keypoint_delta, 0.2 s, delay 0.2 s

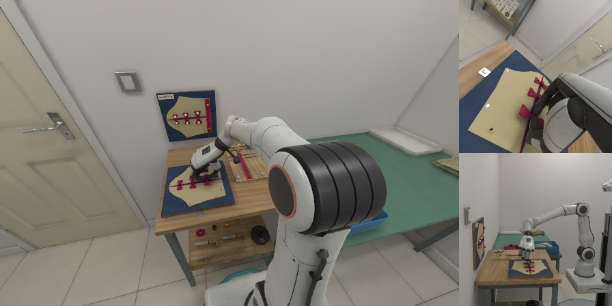R -108 527 503, -2 99 12, -99 0 -16, 0, tips 24 53 153, 26 79 156, 9 64 89, -15 61 80, -31 60 72. Base. Head -14 37. Camera 553, 0 60 80, 100 0 0

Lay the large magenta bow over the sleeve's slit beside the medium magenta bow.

R500504499501501501501501501t502508497i501492496m500500500r500500500l501500500 B500500500
